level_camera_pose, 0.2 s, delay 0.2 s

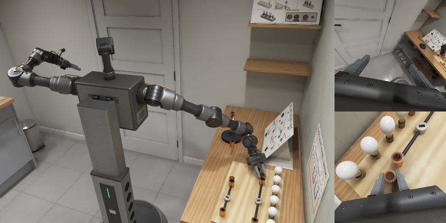R 506 1150 1181, 24 74 -62, -94 0 -35, 30. L -711 667 1875, 76 56 34, 49 -13 -86, 110. Base. Camera 1186, -3 50 87, 100 5 0
R627787545524574438406500465030 L322667719576556534549487414110 B500500500

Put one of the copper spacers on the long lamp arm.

R625779551529574439410500457021
